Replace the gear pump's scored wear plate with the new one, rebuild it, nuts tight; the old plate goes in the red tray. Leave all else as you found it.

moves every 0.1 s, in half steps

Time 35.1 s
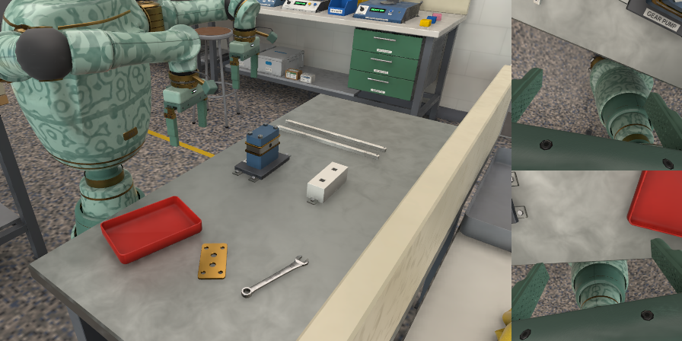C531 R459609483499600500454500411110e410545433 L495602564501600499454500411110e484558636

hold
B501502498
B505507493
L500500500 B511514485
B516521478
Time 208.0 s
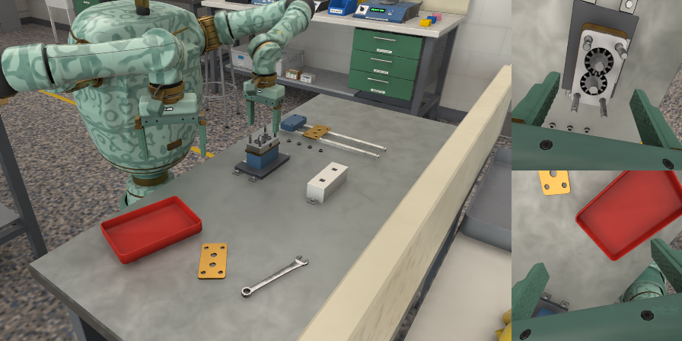C531 R457603446500600500401500485110e387552431 L507624523500600500420500560076e537553588

L500552500
L501540502
L501530502
L500522500
L500512500
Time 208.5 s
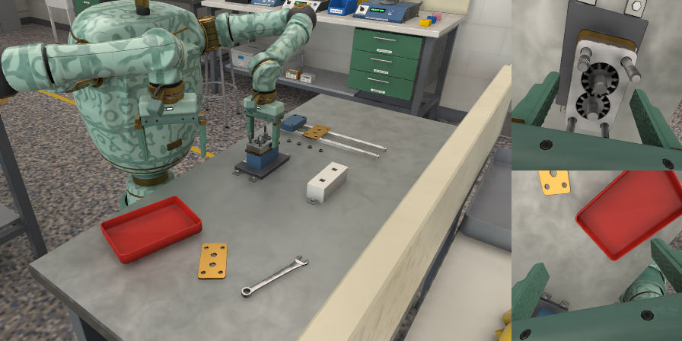C531 R457603447500600500401500485110e387552431 L508634523499600499420500560076e538560586

hold
hold
L499498503500500500460
L499500503500500500460
L500500500500500500460
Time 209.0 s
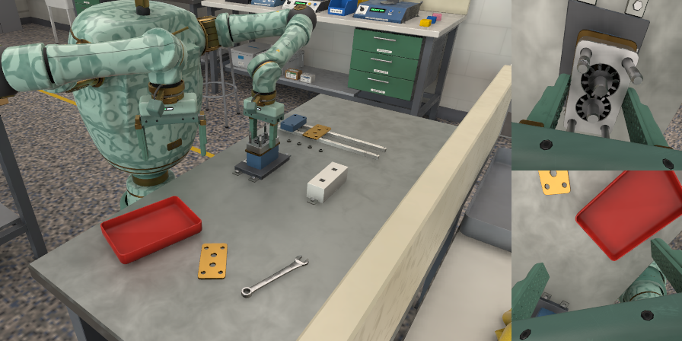C531 R457603447500600500401500485110e387552431 L508635523500600499420500560054e538561586

L500500500500500500490
L498500501500500500490
L498500501500500500490
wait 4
L500484500
L500466500
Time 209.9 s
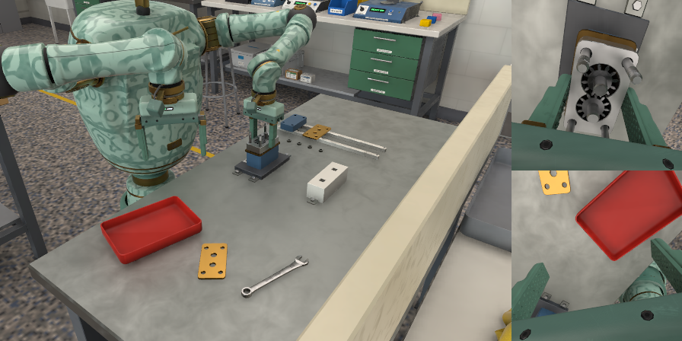C531 R457603447500600500401500485110e387552431 L508634523499600499420500560054e538560586

L500450500
L498444501
L498440501
L503440501
L518446509
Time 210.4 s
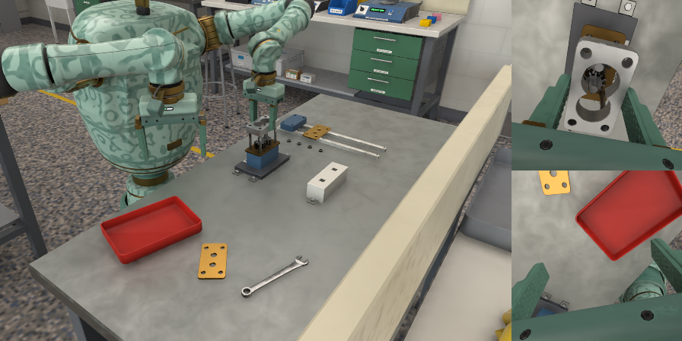C531 R457603447500600500401500485110e387552431 L508619523500600499420500560054e537551589

L537454519
L563474534
L584496544
L593508548
L596508549
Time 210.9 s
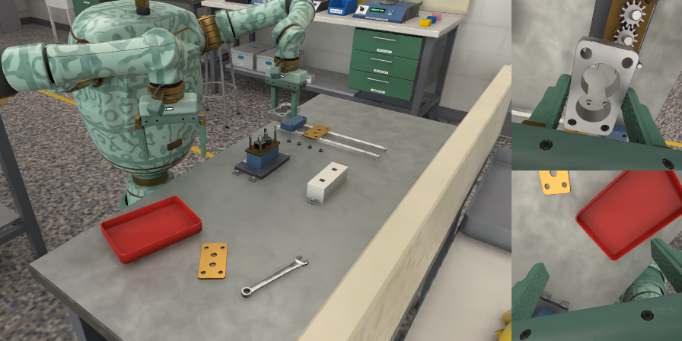C531 R457603447500600500401500485110e387552431 L526614532499600499420500560054e538553604

L594506550
L594506550
L596508549
L596508549
L593516548
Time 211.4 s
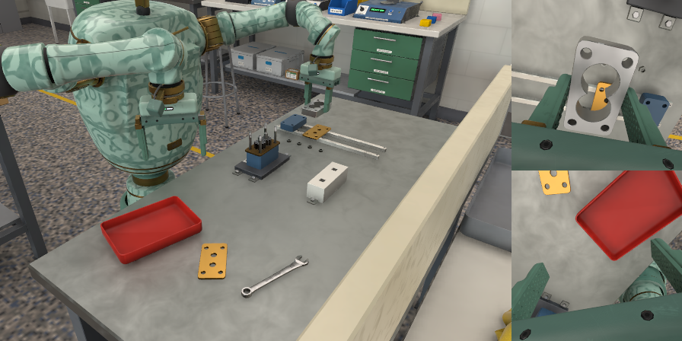C531 R457603447500600500401500485110e387552431 L551616546499600499420500560054e537560617

L590524546
L578538540501500497500
L562548533e501520506
L546554523
L533556515
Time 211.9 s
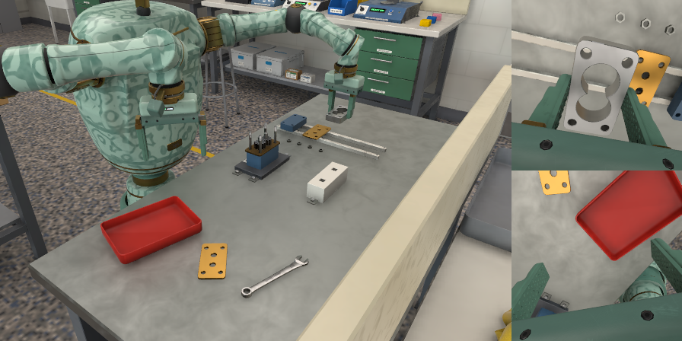C531 R457603447500600500401500485110e387552431 L571627556499600499420500560054e537566620

L521560509
L514560506
L508556503
L503546501
L498526501
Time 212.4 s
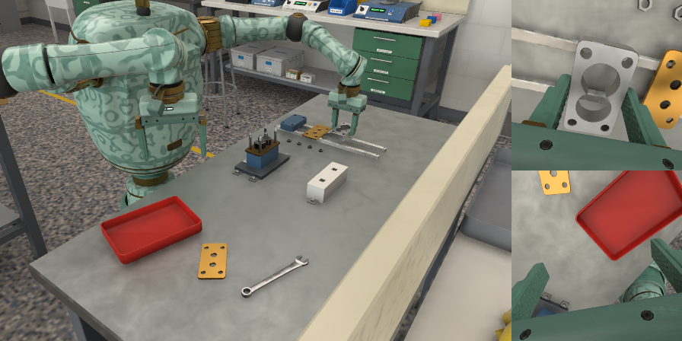C531 R457603447500600500401500485110e387552431 L575643557500600499420500560054e538573618

L498506501
hold
hold
L498504501
L498512501
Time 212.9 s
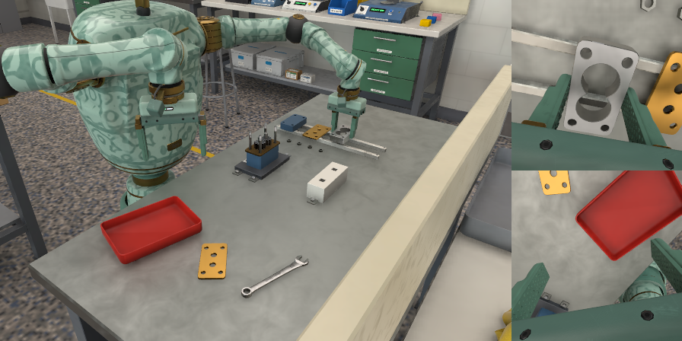C531 R457603447500600500401500485110e387552431 L575645557500600499420501560054e538574618

L498516501
L498514501
L498508501
hold
hold
L500500500500500500518
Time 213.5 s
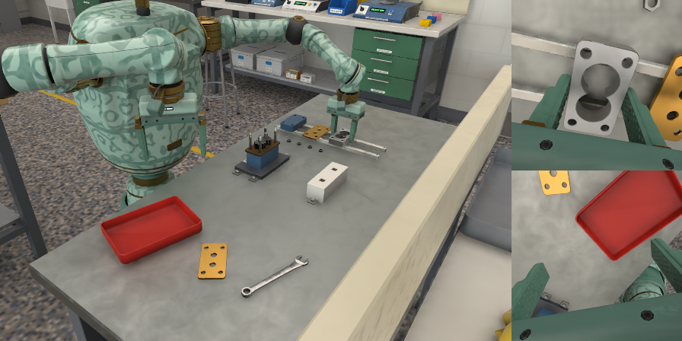C531 R457603447500600500401500485110e387552431 L575647557500600499420501560054e538575618

hold
hold
hold
hold
hold
L498478501
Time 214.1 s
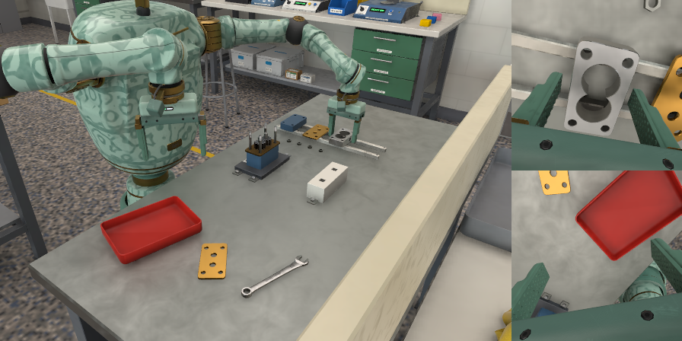C531 R457603447500600500401500485110e387552431 L575647557500600499420500560072e538575618

L497456499
L494430497
L486414494e496460509
L467410485e495456507
L449420477500500500460e496462502
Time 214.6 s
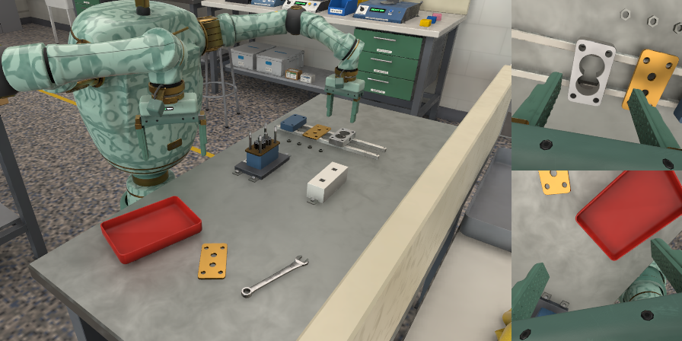C531 R457603447500600500401500485110e387552431 L569627555500600499420501560072e537567620

L433438467501500502460e496466497
L419458461501500502465
L411476456
L407492456
L407496456
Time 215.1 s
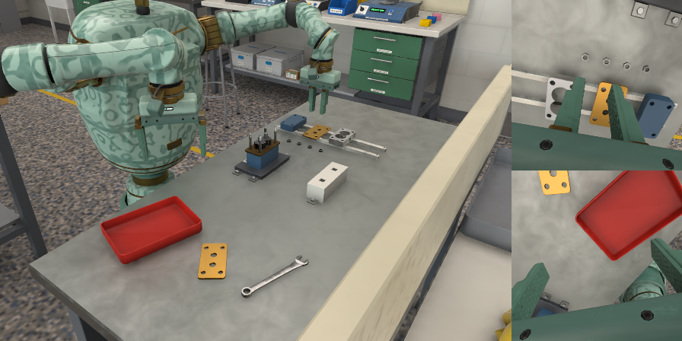C531 R457603447500600500401500485110e387552431 L547619544501600499420501560026e537560617

L404498456
L404498456
L406498455
L407496456
L407498456
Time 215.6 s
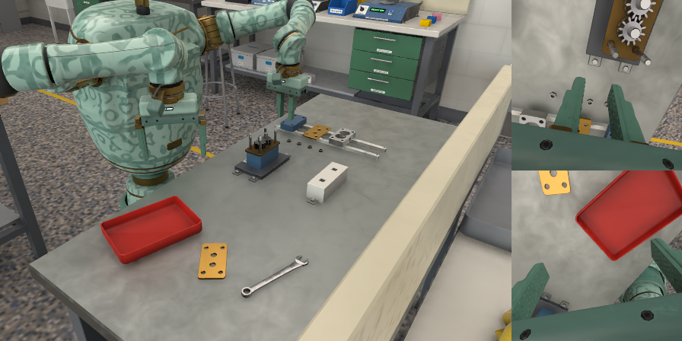C531 R457603447500600500401500485110e387552431 L522618532500600499420501560026e538555604

L413510460e495480435
L428526466
L458540479
L486548494
L498544501
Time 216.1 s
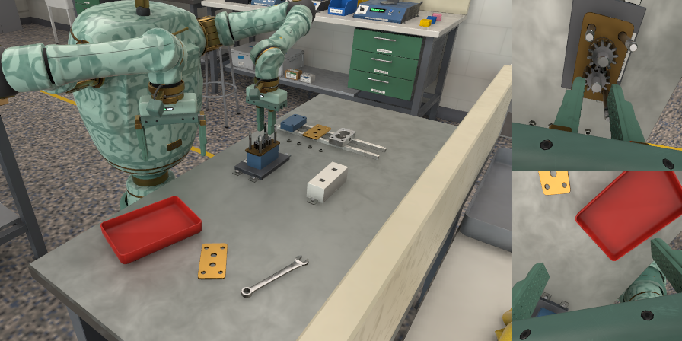C531 R457603447500600500401500485110e387552431 L510628526500600499420500560026e538556591

L501532502
L500516500
hold
hold
L499498503500500500474
hold
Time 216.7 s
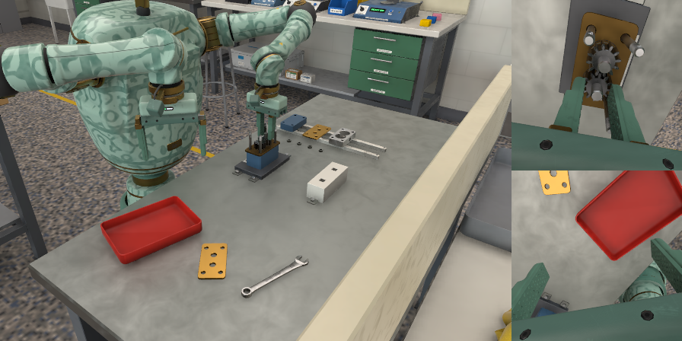C531 R457603447500600500401500485110e387552431 L510631526500600499420500560025e539558591

hold
L500500500
hold
hold
L500480500
L500462500
